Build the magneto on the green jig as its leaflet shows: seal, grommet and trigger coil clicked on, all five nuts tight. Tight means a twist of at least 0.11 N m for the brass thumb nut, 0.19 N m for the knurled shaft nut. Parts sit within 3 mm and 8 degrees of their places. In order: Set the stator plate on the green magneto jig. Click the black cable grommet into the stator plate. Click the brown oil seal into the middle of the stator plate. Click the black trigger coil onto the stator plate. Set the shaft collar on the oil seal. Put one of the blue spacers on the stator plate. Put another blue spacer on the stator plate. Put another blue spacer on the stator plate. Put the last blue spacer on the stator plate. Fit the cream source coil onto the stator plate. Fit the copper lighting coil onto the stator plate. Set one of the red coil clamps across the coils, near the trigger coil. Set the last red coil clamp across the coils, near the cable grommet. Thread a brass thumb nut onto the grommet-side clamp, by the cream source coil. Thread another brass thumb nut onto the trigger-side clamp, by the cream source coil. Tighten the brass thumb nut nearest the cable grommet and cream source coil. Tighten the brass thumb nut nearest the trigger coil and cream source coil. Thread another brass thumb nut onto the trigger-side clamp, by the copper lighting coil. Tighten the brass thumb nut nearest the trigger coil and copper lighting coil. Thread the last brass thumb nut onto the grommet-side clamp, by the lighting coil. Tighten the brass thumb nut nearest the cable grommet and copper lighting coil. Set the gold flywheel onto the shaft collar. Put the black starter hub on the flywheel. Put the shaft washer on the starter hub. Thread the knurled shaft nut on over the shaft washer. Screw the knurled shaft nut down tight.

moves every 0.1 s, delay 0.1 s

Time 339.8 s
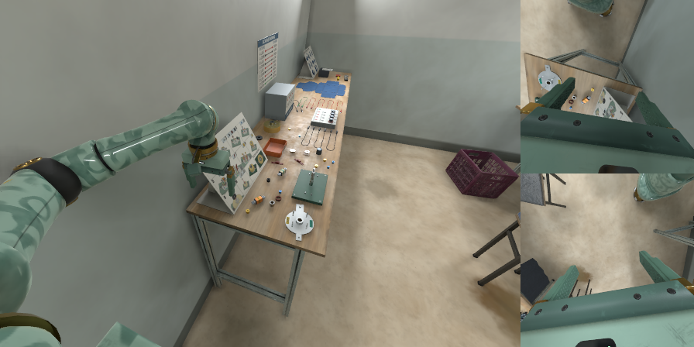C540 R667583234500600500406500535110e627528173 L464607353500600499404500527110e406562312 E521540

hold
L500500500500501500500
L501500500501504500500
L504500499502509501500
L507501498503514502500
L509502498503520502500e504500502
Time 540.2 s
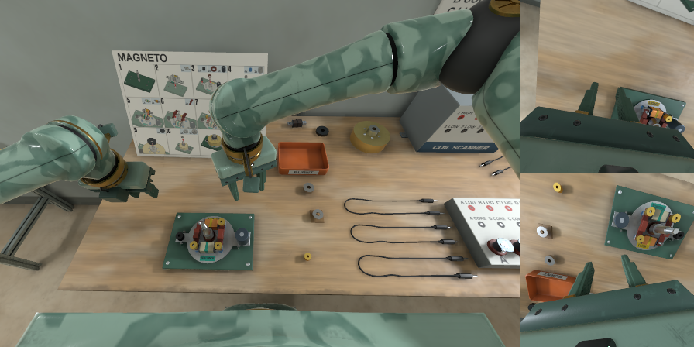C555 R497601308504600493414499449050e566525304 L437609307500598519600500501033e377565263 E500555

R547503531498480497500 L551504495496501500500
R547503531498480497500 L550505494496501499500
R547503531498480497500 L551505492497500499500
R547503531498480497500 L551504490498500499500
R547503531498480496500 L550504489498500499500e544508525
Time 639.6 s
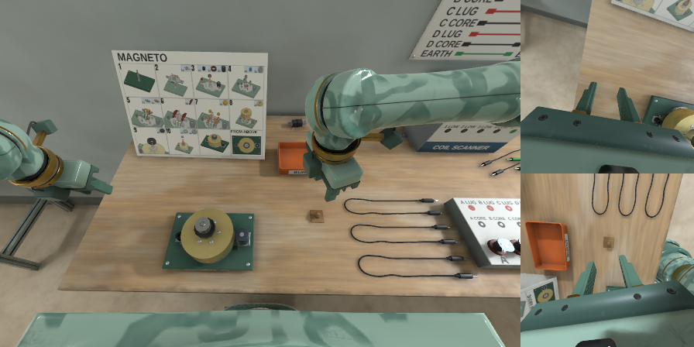C555 R539594304515599508543500410042e603536292 L404606307500597526600500500038e361538236 E500555

R553508512503454496500
R550509512503453497500
R544509510503454497500
R540509509504455498500
R536512508503463499500
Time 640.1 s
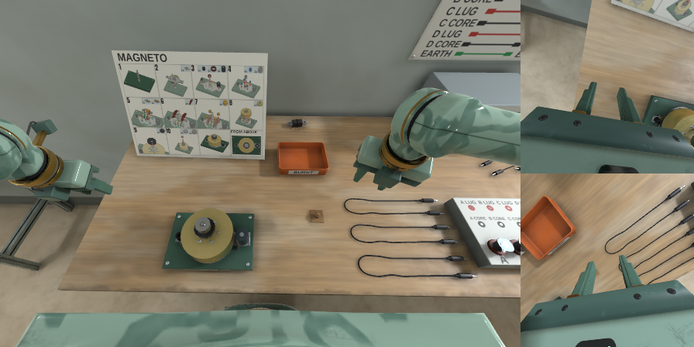C555 R564599311505597523597501476042e626547266 L404606308500597526600500500038e361538237 E500555

R534517508503474499500
R524513506502486499500
R510505502
hold
hold
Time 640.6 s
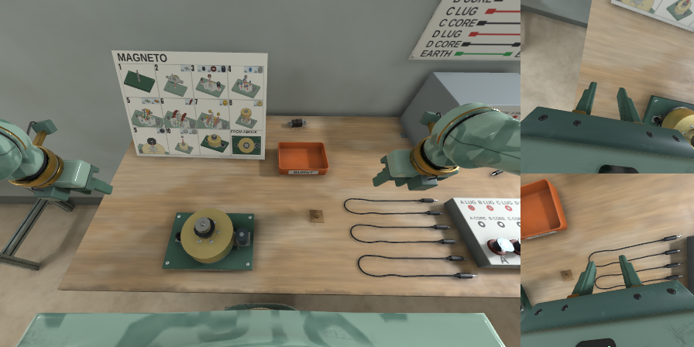C555 R574604313500597526600500500042e632547255 L404606308500597526600500500038e361538237 E500555

hold
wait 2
R499500499
hold
hold
R500500500
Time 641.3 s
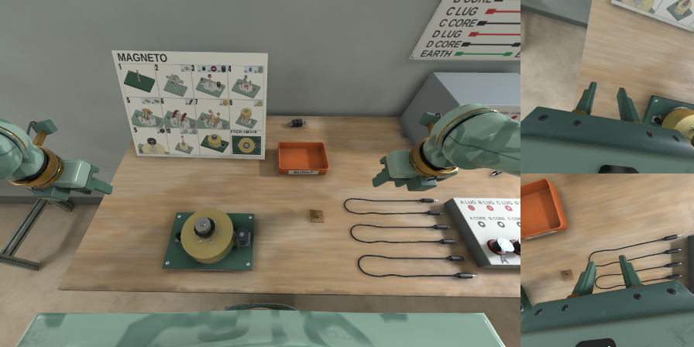C555 R574604313500597526600500500042e632547255 L404606308500597526600500500038e361538237 E500555

hold
hold
hold
hold
hold
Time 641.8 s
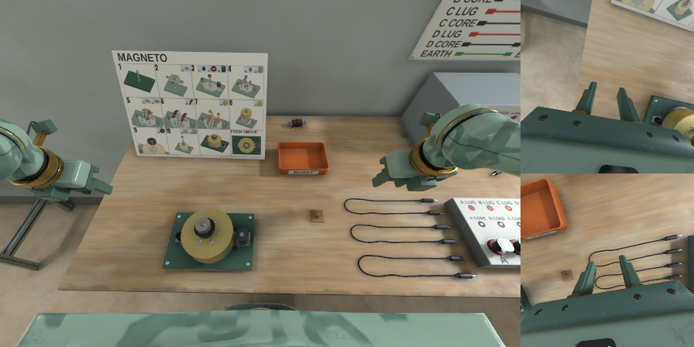C555 R574604313500597526600500500042e632547255 L404606308500597526600500500038e361538237 E500555

hold
